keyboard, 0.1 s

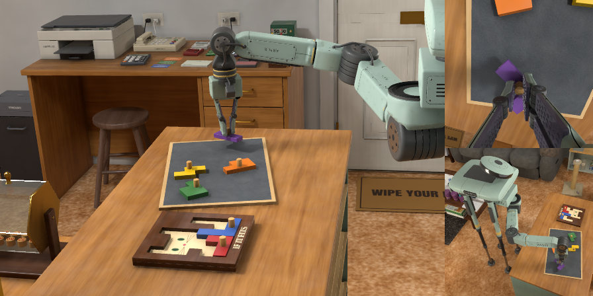R -24 682 1918, 0 100 0, -99 0 -17, 11. Base. Camera 757, -2 36 93, 100 6 0

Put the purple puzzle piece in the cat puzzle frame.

> a2 r7 s18 e6 x11
